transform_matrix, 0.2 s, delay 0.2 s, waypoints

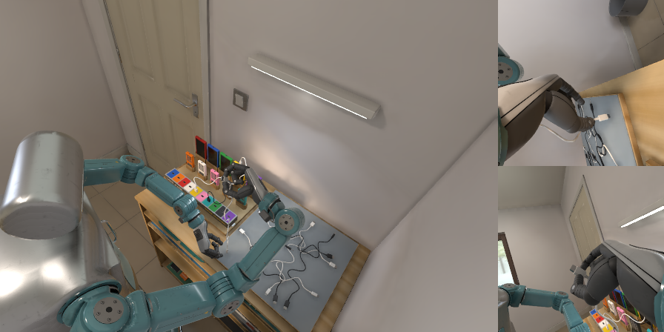R 455 -104 1278, -63 73 -27, 58 67 46, 2, tips 18 34 106, 18 58 108, 7 44 62. L 448 -111 877, 60 -42 -69, 57 82 0, 20, tips 15 -22 124, 15 -71 126, 6 -43 74. Base. Camera 163 -501 1843, 49 50 -71, 77 -63 9
right matrix: -0.515 0.584 -0.628 0.455 -0.131 0.670 0.731 -0.104 0.847 0.459 -0.269 1.278; gripper: 0.002; thumb: 0.018 0.034 0.106; index: 0.018 0.058 0.108; middle: 0.007 0.044 0.062
left matrix: -0.563 0.574 0.595 0.448 0.392 0.819 -0.419 -0.111 -0.728 -0.002 -0.686 0.877; gripper: 0.020; thumb: 0.015 -0.022 0.124; index: 0.015 -0.071 0.126; middle: 0.006 -0.043 0.074
base: 0.000 0.000 0.000

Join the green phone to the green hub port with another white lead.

right matrix: -0.515 0.584 -0.628 0.455 -0.131 0.670 0.731 -0.104 0.847 0.459 -0.269 1.277; gripper: 0.000; thumb: 0.020 0.053 0.095; index: 0.023 0.039 0.094; middle: 0.007 0.045 0.062
left matrix: -0.353 0.682 0.641 0.463 0.357 0.731 -0.581 -0.110 -0.865 0.024 -0.502 0.852; gripper: 0.012; thumb: 0.016 -0.027 0.124; index: 0.015 -0.066 0.125; middle: 0.006 -0.044 0.074
